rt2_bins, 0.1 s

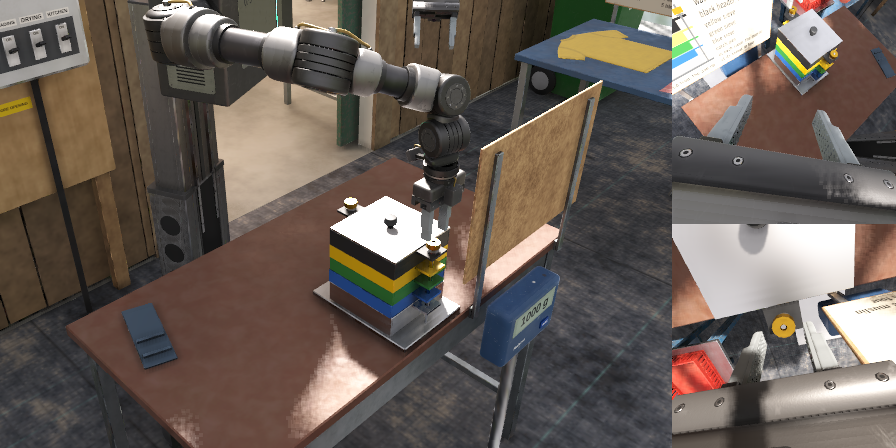R 623 -247 258, 0 0 -100, 40 92 0, 44. L 487 210 479, 20 -67 -71, -96 -28 0, 71. Base. Camera 852 -1424 1049, -29 78 -55, 93 36 1

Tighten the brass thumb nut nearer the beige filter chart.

0 128 128 126 128 128 133 153 128 128 128 128 128 128 90 128 128 128
